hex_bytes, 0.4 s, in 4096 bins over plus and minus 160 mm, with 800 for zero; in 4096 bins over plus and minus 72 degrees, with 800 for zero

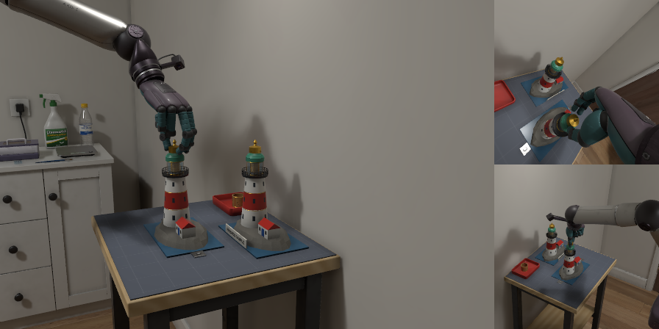R -147 158 889, -1 100 0, 76 1 -65, 31, tips 14 24 124, 24 69 125, 6 70 125, -10 41 62, -22 40 56. Base. Camera 346, 0 22 98, 100 -1 0

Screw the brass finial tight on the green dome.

8017FB7FD7FA808634ACD80080080080080B80D8008008008018008208067FE815800800800
